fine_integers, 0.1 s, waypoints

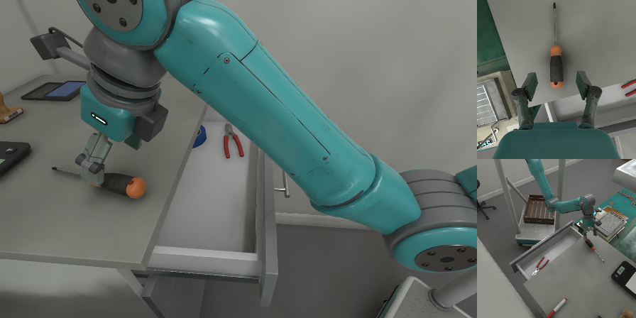R 877 472 974, 42 26 -87, 52 -86 0, 70. Camera 566 496 1189, 58 -49 -66, -65 -76 0
87661,47220,97386,-28039,-7801,-7405,7025

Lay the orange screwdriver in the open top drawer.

88321,47961,95386,-28100,-7698,-7410,6023
